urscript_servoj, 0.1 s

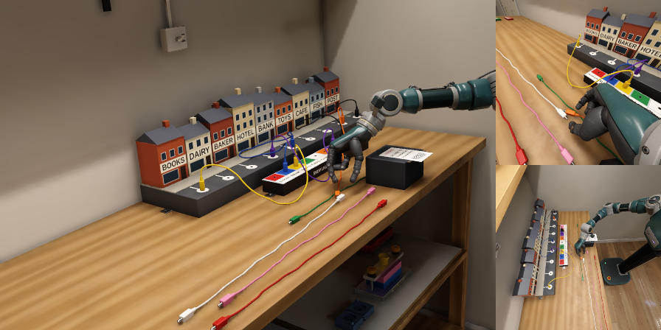R joints 46 40 -61 95 74 -46 23, 540 -10 44, -24 45 -86, 89 46 0, 16, tips 15 25 124, 15 69 125, 6 44 75, -10 40 67, -22 39 60. Torso joints 692. Base. Camera -161 1148 550, 62 -71 -32, -77 -64 -8
servoj([0.8061, 0.7067, -1.0571, 1.6609, 1.2833, -0.8081, 0.3996])
rq_move(212)
set_thumb([0.015, 0.025, 0.124])
set_index([0.015, 0.069, 0.125])
set_middle([0.006, 0.044, 0.075])
set_ring([-0.010, 0.040, 0.067])
set_little([-0.022, 0.039, 0.060])
set_torso([0.692])
set_base([0.000, 0.000, 0.0000])

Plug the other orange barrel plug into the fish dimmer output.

servoj([0.8017, 0.6496, -1.0807, 1.6317, 1.2839, -0.8047, 0.3447])
rq_move(210)
set_thumb([0.015, 0.024, 0.124])
set_index([0.015, 0.070, 0.125])
set_middle([0.006, 0.043, 0.075])
set_little([-0.021, 0.039, 0.060])
set_base([0.000, 0.000, 0.0003])
